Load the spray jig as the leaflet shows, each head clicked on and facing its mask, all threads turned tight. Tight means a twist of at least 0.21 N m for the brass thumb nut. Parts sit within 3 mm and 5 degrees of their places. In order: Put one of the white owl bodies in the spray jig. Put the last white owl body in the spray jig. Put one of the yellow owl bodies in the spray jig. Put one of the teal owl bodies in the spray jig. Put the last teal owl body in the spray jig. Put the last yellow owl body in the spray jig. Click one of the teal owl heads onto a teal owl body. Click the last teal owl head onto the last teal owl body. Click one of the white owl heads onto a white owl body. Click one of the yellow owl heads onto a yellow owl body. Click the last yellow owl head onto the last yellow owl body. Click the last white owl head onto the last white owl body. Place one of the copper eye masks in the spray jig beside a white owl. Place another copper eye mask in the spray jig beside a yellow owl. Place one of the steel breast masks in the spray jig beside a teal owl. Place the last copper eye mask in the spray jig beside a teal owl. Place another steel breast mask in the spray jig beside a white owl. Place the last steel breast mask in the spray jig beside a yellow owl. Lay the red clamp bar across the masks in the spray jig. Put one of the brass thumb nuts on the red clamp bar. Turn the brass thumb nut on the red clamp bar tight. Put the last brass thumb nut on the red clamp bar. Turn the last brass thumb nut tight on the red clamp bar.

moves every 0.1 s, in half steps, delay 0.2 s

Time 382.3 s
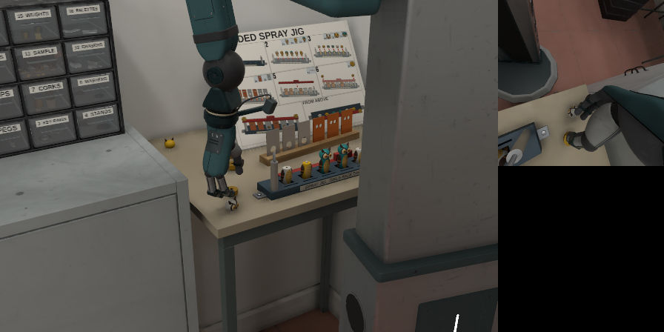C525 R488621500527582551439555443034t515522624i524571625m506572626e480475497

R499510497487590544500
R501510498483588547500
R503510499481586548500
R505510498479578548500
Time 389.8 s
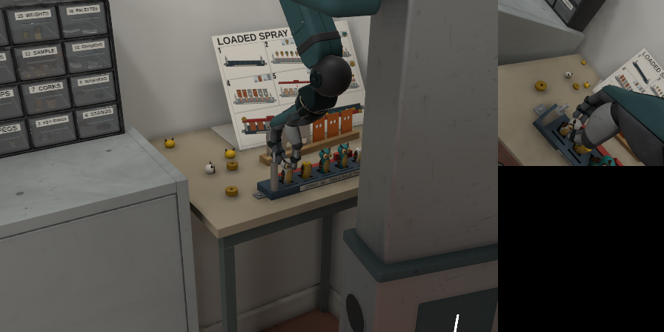C525 R516620519502600503441499581027t515524624i524565625m506566625e511490533

Rm500502500
Rt500507500i499495500m500496500
hold
Rm500496500
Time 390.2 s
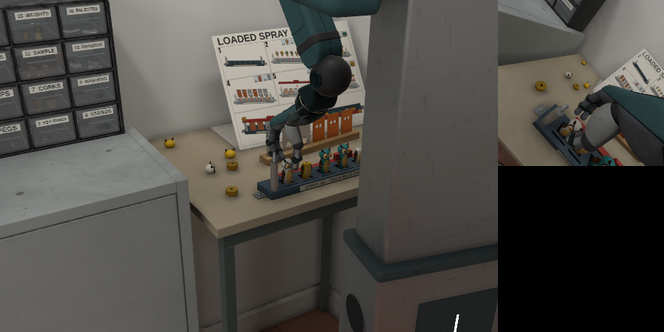C525 R516620519502600503441499581034t515522624i524571625m506571625e511490533

Rt500505500i500495500m500496500
Rt500504500i500496500m500496500
Rt500504500i500495500m500496500
Rt500504500i500495500m500496500
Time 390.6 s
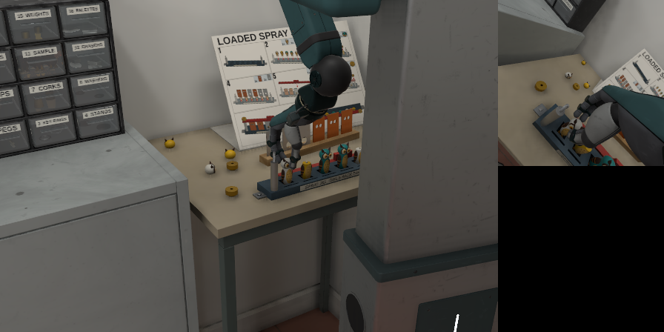C525 R516620519502600503441499581022t515528624i524564625m506566625e511490533

Rt500499500i500501500m500496500
Rt500504499i500499500m500499500
Rt501508498i499497499m500499499
Rt501510498m500499499
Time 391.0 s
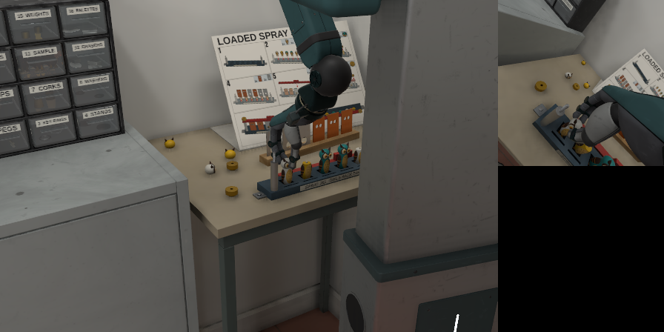C525 R516619519502600503441499581020t515528625i524563626m506563625e511490533

Rt500507498
Ri500496499m500496499
Ri500495499
Rt501507499
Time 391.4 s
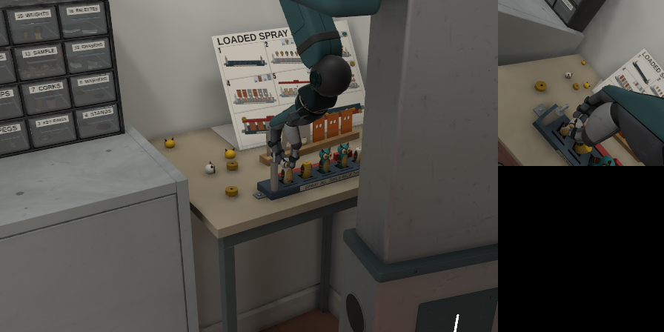C525 R516619519502600503441499581018t515530624i524563626m506564625e511490533

hold
Rt501508498
hold
Rt501509498
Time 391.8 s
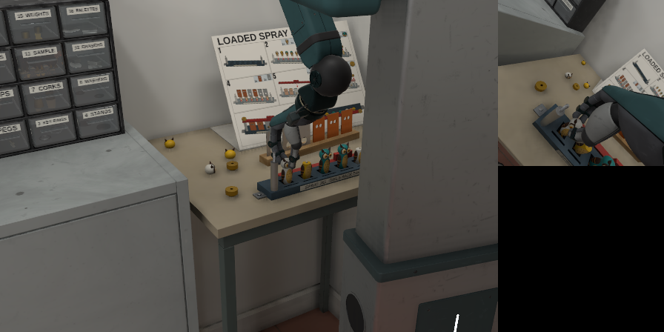C525 R516619519502600503441499581018t515530625i524562626m507564625e511490533

hold
R500498500
R502496501499502502500
R503498499499510506500i499495498
R503500497499516513500m500496498
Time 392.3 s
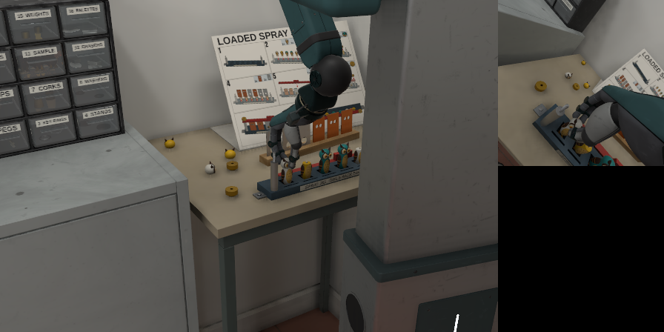C525 R516619519502600503441499581018t515530625i524562626m507564625e511490534

R503502497500512511500t501509497
hold
R500502500
hold
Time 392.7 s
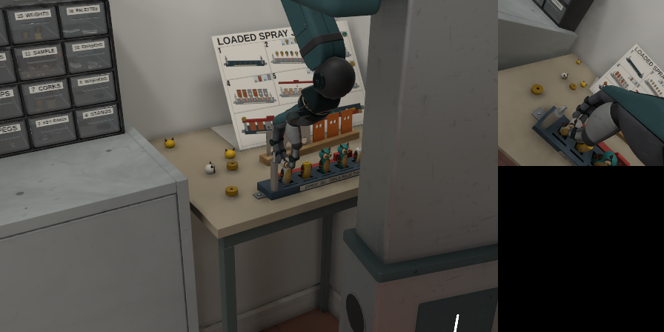C525 R517619519496600502448496585018t515530624i524562625m507564625e512492534

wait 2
Rt500505499i499498499m500498499
Rt500501500i500500501m500499500
Rt500498500i500502500m500502500
Rt500496500i500504500m500504500
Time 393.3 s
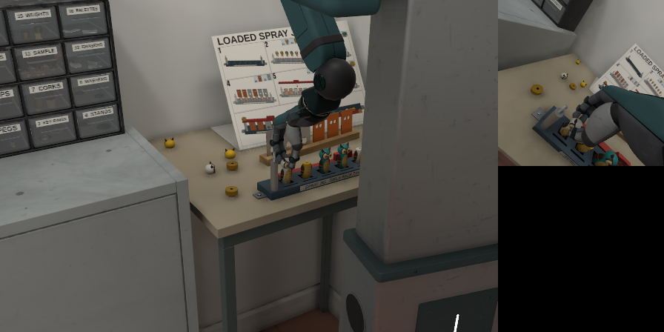C525 R517619519496600502448496585018t515530624i524562625m507564625e512492534

Rt500492500i500510499m500508500
hold
Rt500496500i500505500
hold
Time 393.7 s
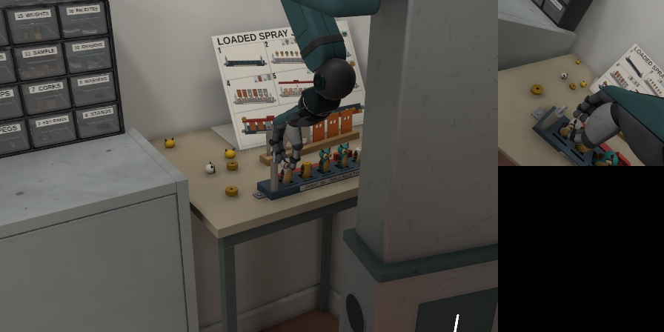C525 R517619519496600502448496585030t515524624i524569625m507570625e512492534

hold
hold
hold
hold
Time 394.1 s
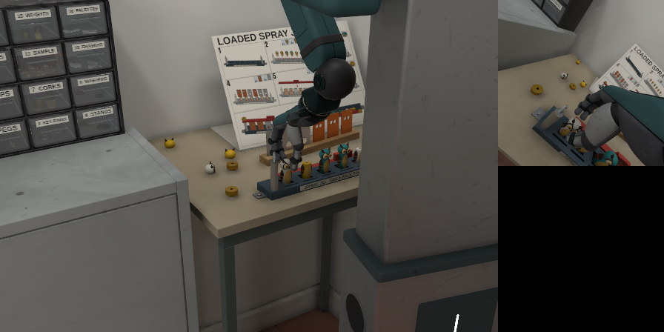C525 R517619519496600502448496585036t515522624i524572625m507572625e512492534

R500482500t500501500i500499500m500499500
R497466503
R485460509501492498500
R466466518502484495500
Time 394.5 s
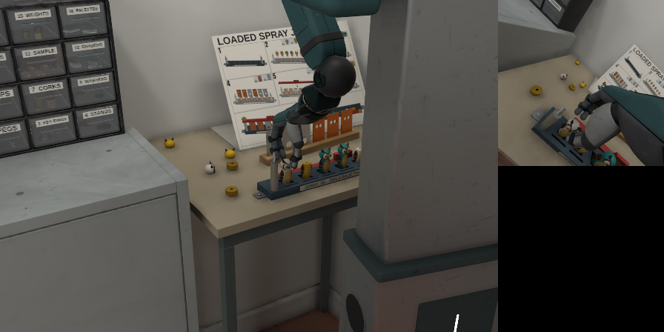C525 R516616519496600502448496585034t515522624i524571625m507572625e511489534

R439476528506474492500
R419490539509466489500
R411512542509464489500
R409530543509466489500
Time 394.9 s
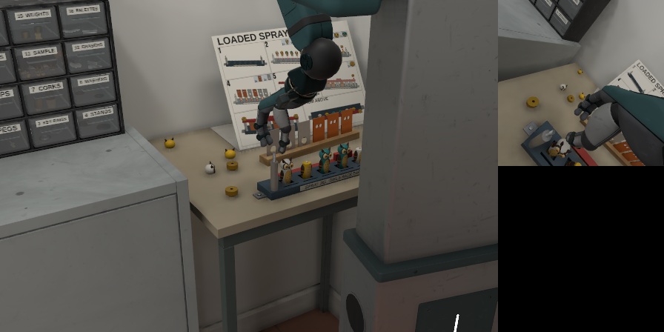C525 R506611525501600506434496575034t515522624i524571625m507571625e505478530

R410538541509468489500
R410540539509470489500
R413540538509472491500
R418538536510474491500
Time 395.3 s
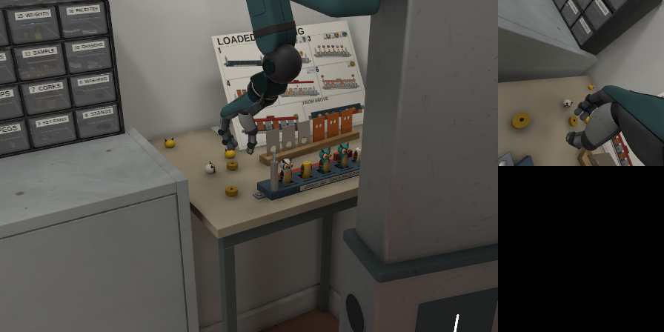C525 R487619534507599514418498557034t515522624i524571625m507571625e499479524

R438530527508480492500
R457520518506486496500
R477510507
hold
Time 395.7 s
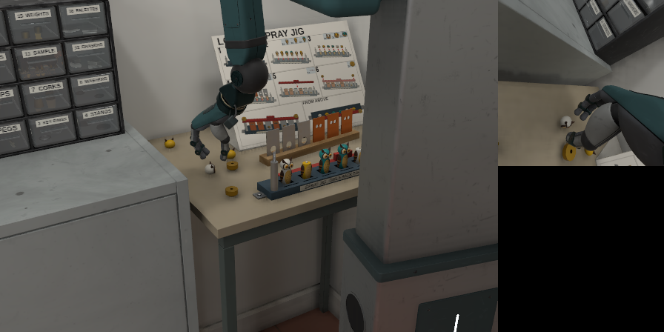C525 R474625540510597521410500544034t515522624i524571625m507571625e496485521

R500500500500500500500
hold
hold
R499512493513482495500
R499526487524468491500
